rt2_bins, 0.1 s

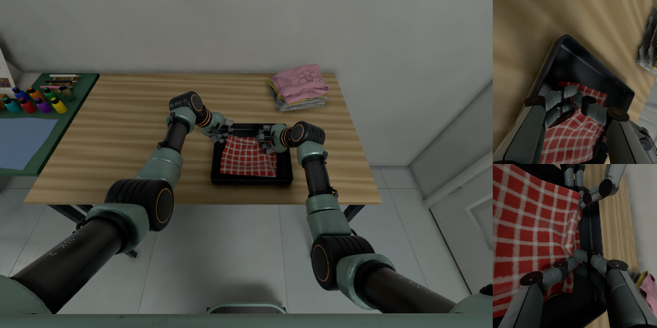R 682 -53 850, 56 47 -68, 77 1 64, 0, tips 0 -5 143, 12 6 145, -12 6 144. L 708 64 843, 31 -44 -85, 37 -77 53, 0, tips 0 5 143, 12 -5 145, -12 -6 145. Base. Head 0 54. Camera 128 0 1478, 58 0 -81, 0 -100 0

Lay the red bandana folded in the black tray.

0 129 128 129 128 128 128 255 128 119 134 128 136 132 128 135 133 128 128 128 128 128 128 254 128 128 128 128 128 128 128 128 128 128 128 128 128 128
